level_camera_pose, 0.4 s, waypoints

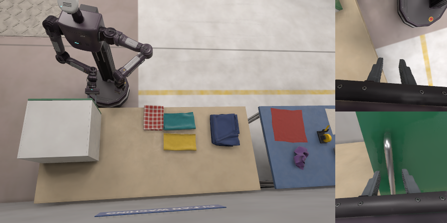R -468 1685 651, 3 26 -96, -100 0 -4, 45. L -239 1665 758, -8 100 3, 32 0 95, 33. Base. Camera 2686, 10 94 33, 99 -10 0
R383921413503526404400500496045 L440916440492600503532500595033 B500500500

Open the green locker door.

R383921413503526404400500496000 L440916439491600503532500595033
